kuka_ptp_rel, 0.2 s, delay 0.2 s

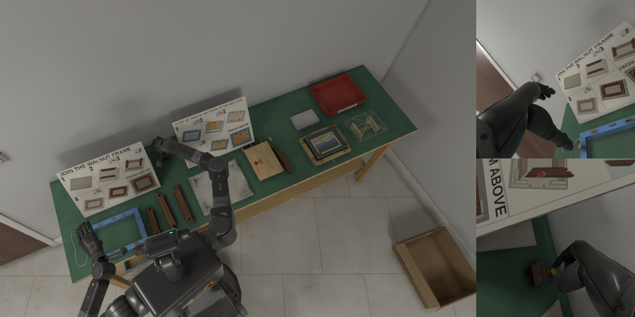R joints 69 37 -79 58 64 -41 -4, 662 -303 72, 12 -23 -97, 90 44 0, 5, tips 15 32 124, 16 58 125, 6 45 63, -10 42 56, -22 42 51. L joints 8 51 -33 140 -14 -60 61, 430 195 203, 64 -6 -77, -76 7 -64, 96, tips 15 12 123, 21 -106 124, 4 -106 125, -13 -107 122, -28 -104 102. Torso joints 391. Base. Camera -279 -29 1709, 34 -31 -89, -65 -76 1

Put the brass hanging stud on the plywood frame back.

R: PTP_REL {A1 0.45, A2 2.33, A3 0.12, A4 4.31, A5 -1.23, A6 -1.58, A7 2.31}
R: GRIP(0.0)
L: PTP_REL {A1 -0.06, A2 0.02, A3 0.01, A4 0.09, A5 -0.06, A6 -0.04, A7 0.01}
